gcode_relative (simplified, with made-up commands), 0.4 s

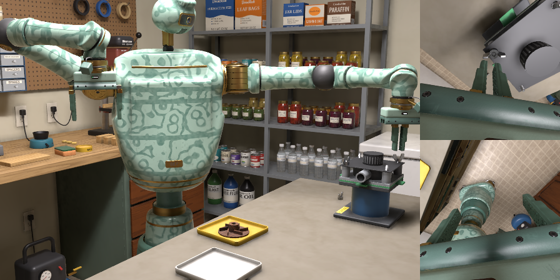R 362 -242 332, 0 0 -100, 0 -100 0, 110. L 420 664 214, 0 -1 -100, -18 -98 1, 12. Base. Camera 1687 -214 493, -96 21 -18, 22 98 0

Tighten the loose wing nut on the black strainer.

T2 G91 G1 X-4.2 Y1.4 Z0.4 A0.0 B-0.1 C-4.2 S0.2
